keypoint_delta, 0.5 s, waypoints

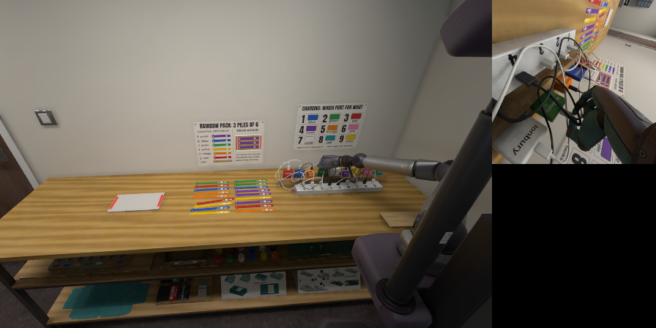R 453 693 1142, 0 43 90, -99 15 -7, 1, tips 17 35 107, 18 56 109, 7 45 63, -10 42 57, -22 42 51. Base. Camera 823, 0 52 85, 100 0 0

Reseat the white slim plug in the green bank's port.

R503515499495499499504498500t503520487i505481486m500499501r500500500l501499501 B500500500
